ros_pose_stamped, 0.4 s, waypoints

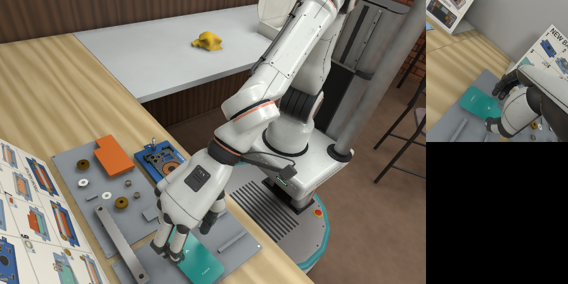R 621 168 59, 0 0 -100, 100 9 0, 57, tips 21 27 177, 34 106 178, 9 106 178, -14 57 93, -31 56 85. Base. Camera 837 396 616, -53 -52 -67, -77 63 12
pose: {position: {x: 0.6212, y: 0.1682, z: 0.0590}, orientation: {x: 0.674, y: 0.739, z: -0.001, w: 0.002}}
gripper: {position: 0.0574}
thumb: {thumb_x: 0.0210, thumb_y: 0.0272, thumb_z: 0.1768}
index: {index_x: 0.0336, index_y: 0.1059, index_z: 0.1781}
middle: {middle_x: 0.0089, middle_y: 0.1059, middle_z: 0.1778}
ring: {ring_x: -0.0140, ring_y: 0.0570, ring_z: 0.0934}
little: {little_x: -0.0305, little_y: 0.0555, little_z: 0.0846}
base: {forward: 0.0000, left: 0.0000, turn_left: 0.000}

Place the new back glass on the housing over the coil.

pose: {position: {x: 0.6271, y: 0.1803, z: 0.0507}, orientation: {x: 0.672, y: 0.740, z: 0.006, w: 0.002}}
thumb: {thumb_x: 0.0211, thumb_y: 0.0271, thumb_z: 0.1768}
index: {index_x: 0.0335, index_y: 0.1061, index_z: 0.1781}
ring: {ring_x: -0.0141, ring_y: 0.0573, ring_z: 0.0928}
little: {little_x: -0.0302, little_y: 0.0556, little_z: 0.0846}
base: {forward: 0.0002, left: -0.0002, turn_left: 0.000}
